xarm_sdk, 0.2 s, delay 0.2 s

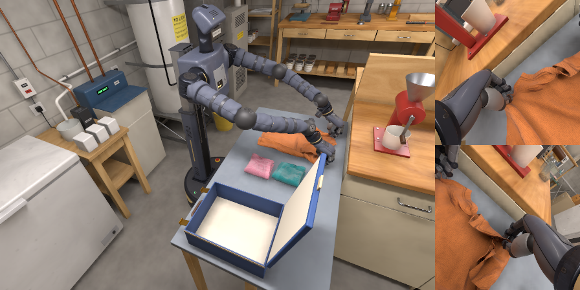R 724 -100 20, 0 0 -100, 99 13 0, 0, tips 16 41 122, 21 56 125, 4 56 124, -13 53 122, -28 55 109. L 746 119 20, 0 0 -100, -99 11 0, 0, tips 15 -43 123, 22 -53 125, 4 -52 124, -13 -48 122, -28 -50 109. Base. Camera 678 -1046 854, -39 66 -64, 89 45 -9
right.set_servo_cartesian([723.6, -99.7, 20.4, 179.8, 0.0, 97.7])
right.set_gripper_position(0)
right.move_thumb(15.9, 41.3, 122.2)
right.move_index(20.6, 55.9, 124.6)
right.move_middle(3.6, 55.9, 123.8)
right.move_ring(-12.8, 53.3, 122.0)
right.move_little(-28.0, 54.9, 109.3)
left.set_servo_cartesian([745.6, 119.3, 20.3, -179.9, 0.3, -96.1])
left.set_gripper_position(0)
left.move_thumb(15.2, -43.2, 123.1)
left.move_index(22.2, -53.3, 125.4)
left.move_middle(4.3, -52.1, 124.5)
left.move_ring(-12.6, -48.2, 121.7)
left.move_little(-27.6, -50.1, 109.2)
base.move(0.0, 0.0, 0.0)

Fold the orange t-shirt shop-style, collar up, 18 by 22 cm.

right.set_servo_cartesian([723.8, -99.7, 18.6, 179.8, 0.0, 97.8])
right.move_thumb(16.9, 54.2, 117.2)
right.move_index(20.4, 45.5, 121.3)
right.move_middle(4.6, 51.0, 122.1)
right.move_ring(-12.8, 50.7, 122.0)
right.move_little(-27.5, 53.3, 109.3)
left.set_servo_cartesian([746.1, 118.3, 18.8, -179.9, 0.2, -96.1])
left.set_gripper_position(9)
left.move_thumb(14.8, -37.3, 124.4)
left.move_index(21.1, -56.4, 125.6)
left.move_middle(4.2, -56.9, 125.3)
left.move_ring(-12.7, -56.7, 121.6)
left.move_little(-27.6, -58.7, 109.1)
base.move(0.2, 0.0, 0.0)
